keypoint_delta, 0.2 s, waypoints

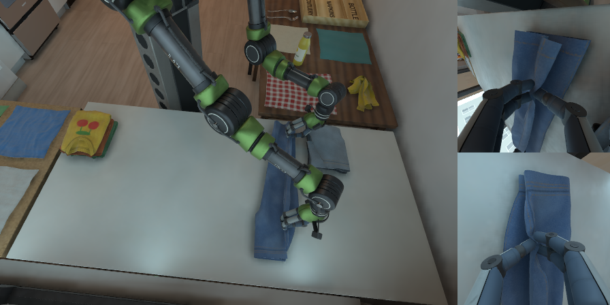R 232 798 156, -51 85 -16, -86 -50 8, 0, tips 0 -6 142, 12 8 145, -12 9 145. L 291 797 530, -68 72 -15, 73 68 -7, 0, tips 0 6 142, 12 -7 144, -12 -8 145. Base. Camera 838, 3 88 48, 100 -3 0

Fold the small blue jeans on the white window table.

R500500500501500500501500500t500509496i500491496m500491496 L500500501500500499500500499t500492497i500507497m500507496 B500500500
